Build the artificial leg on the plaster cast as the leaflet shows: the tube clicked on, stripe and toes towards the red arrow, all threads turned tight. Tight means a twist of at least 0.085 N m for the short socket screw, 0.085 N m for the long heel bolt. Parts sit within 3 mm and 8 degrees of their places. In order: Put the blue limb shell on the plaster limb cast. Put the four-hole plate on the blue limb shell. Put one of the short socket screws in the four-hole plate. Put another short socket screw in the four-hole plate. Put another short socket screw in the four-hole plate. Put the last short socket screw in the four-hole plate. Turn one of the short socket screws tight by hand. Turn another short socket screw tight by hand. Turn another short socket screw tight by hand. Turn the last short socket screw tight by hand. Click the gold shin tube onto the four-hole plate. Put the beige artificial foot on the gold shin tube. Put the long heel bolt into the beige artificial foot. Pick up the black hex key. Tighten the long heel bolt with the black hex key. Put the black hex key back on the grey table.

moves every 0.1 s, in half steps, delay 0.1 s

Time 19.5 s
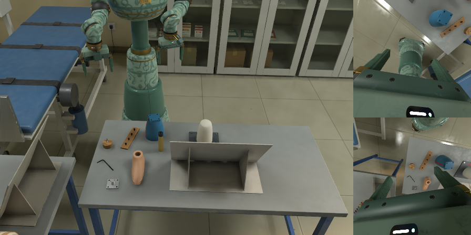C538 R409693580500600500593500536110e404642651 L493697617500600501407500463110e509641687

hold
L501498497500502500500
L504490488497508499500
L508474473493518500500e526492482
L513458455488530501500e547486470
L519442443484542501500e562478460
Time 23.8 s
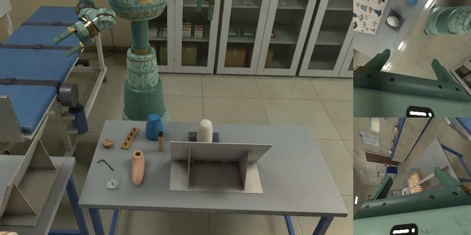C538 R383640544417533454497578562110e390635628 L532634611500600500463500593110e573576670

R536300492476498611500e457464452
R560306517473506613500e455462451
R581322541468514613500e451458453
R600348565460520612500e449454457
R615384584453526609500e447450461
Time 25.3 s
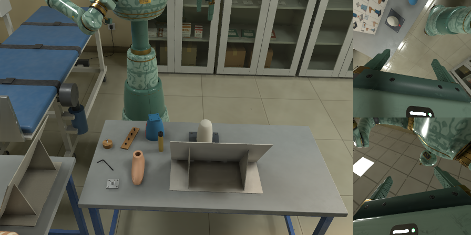C538 R440594597545452575420517558110e362597599 L532634611500600500463500593110e573576670

R503572493394484521500e515422468
R492564467397484519500e510426476
R482552442401484519500e510424479
R474540423408482517500
R468526410413482518500
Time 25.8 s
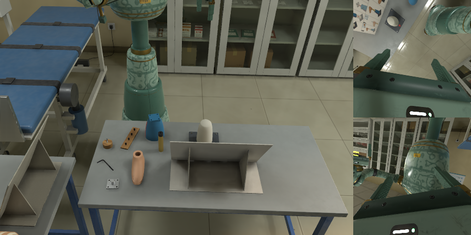C538 R440612593535540585410540519110e365578592 L532634611500600500463500593110e573576670

R465510403420484518500
R464496401427484518500
R465484405434484516500
R465474413441486516500
R468468420448490516500
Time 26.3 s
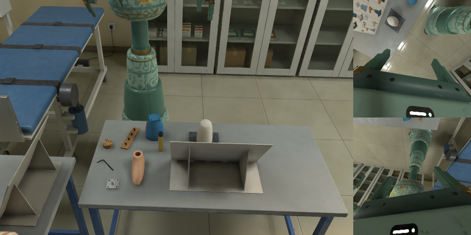C538 R431614567515590542406526479110e366562590 L532634611500600500463500593110e573576670

R472464430457490515500
R475466442463492513500
R480470453471494510500
R485476467478496507500
R491484480486498505500
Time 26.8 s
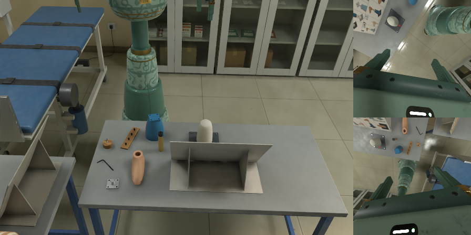C538 R424606549502600506406504465110e366553591 L532634611500600500463500593110e573576670

R494492492
R499498498498500501500
hold
hold
hold
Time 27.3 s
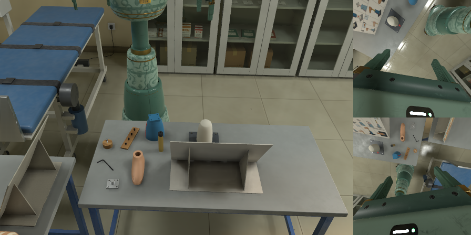C538 R423604546500600500407500464110e366552592 L532634611500600500463500593110e573576670

hold
R499498503
hold
R499498503
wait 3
R498500501
R498506501 L500506500
R499512503e500516500 L500512500e500512500
R501520502e502524499 L498520501e500520500
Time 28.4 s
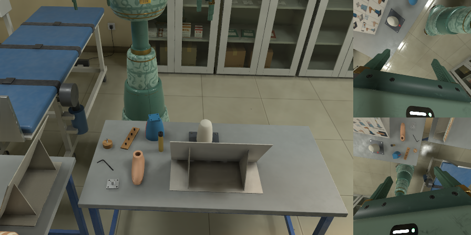C538 R423604547500600500407500464110e365552592 L532634611500600500463500593110e573577670

R500526500e502530499 L499526503e500526500
R500530500e500532500 L500530500e500528500
R498538501e500540500 L501538502e500536500
R498544501e500544500 L500544500e500542500
R500550500e500548500 L498550501e500546500
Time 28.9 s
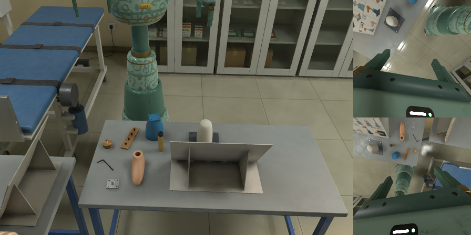C538 R423612547500600500407500464110e365560592 L532642611500600500463500593110e573584670

R501556502e499550498 L498556501e500548500
R501548502e499546498 L501548502e500544500
R500538500e500538500 L501538502e500538500
R498536501e500538500 L501536502e502536499
R499542503e500544500 L498544501e502542499
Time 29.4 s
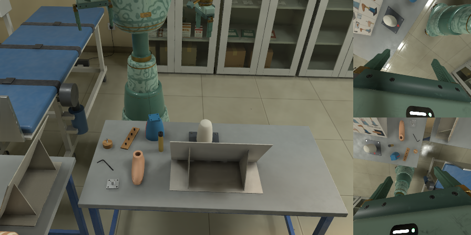C538 R423624547500600500407500464110e365572591 L532654611500600500463500593110e573595670

R499544503e499546498 L498546501e502546499
R500544500e499546498 L498544501e502544499
R500544500e499546498 L500542500e502542499
R500546500e499546498 L500544500e502544499
R498544501e499544498 L500544500e502544499
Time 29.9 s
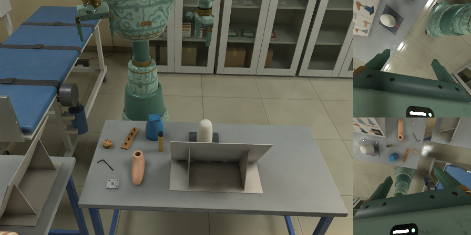C538 R423636547500600500407500464110e365584591 L532666611500600500463500593110e573606670

R498544501e499544498 L501544502e502544499
R500542500e499544498 L501542502e502544499
R500542500e501544497 L498542501e502542499
R501540502e501542497 L498540501e501540497
R499540503e499542498 L500540500e501540497
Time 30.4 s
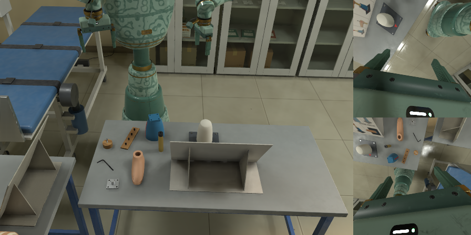C538 R423647547500600500407500464110e365595591 L532678611500600500463500593110e574618670

R498538501e499538498 L501538502e503538498
R500542500e501542497 L498542501e503542498
R500546500e499548496 L498546501e502546496
R501544502e499548496 L500546500e502546496
R500544500e499546496 L500544500e503544498
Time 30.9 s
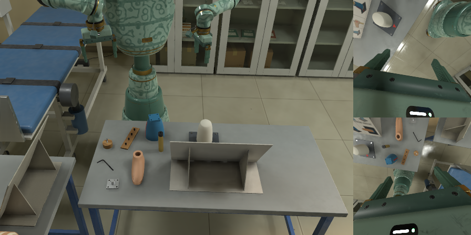C538 R423659547500600500407500464110e364607590 L532689611500600500463500593110e575629669

R500542500e499544496 L501542502e503542498
R498542501e499542496 L501540502e503540498
R499540503e498540497 L500540500e502540496
R499536503e499538496 L498536501e504538495
R500538500e499542496 L498538501e504540495
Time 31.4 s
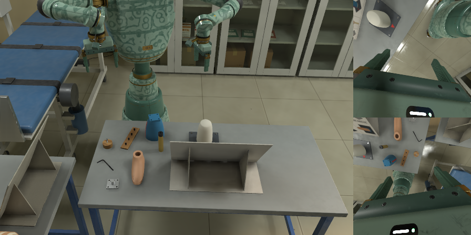C538 R423670547500600500407500464110e364618589 L532700611500600500463500593110e575640668

R500542500e498546494 L501542502e505542497
R500544500e498546494 L501544502e505544497
R499542503e498544494 L500542500e504544495
R499540503e498544494 L500540500e504542495
R500538500e498542494 L500538500e504538495
